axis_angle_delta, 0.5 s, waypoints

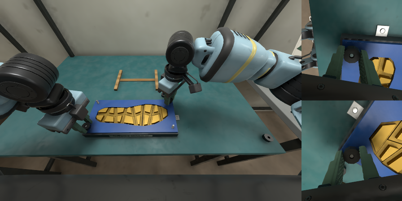R 479 -80 57, -1 -1 -100, -73 68 0, 27. L 360 229 58, -1 0 -100, 99 -15 -1, 26. Base. Head 0 52. Camera 210 0 389, 62 0 -78, 0 -100 0

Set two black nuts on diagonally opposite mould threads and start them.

right position: 0.0 0.1 -0.2; rotation: -0.01 -0.02 -1.00 51.2; gripper: 1.4
left position: 0.0 0.0 -0.2; rotation: -0.01 0.00 -1.00 55.8; gripper: 1.4
base: 0.0 0.0 0.0
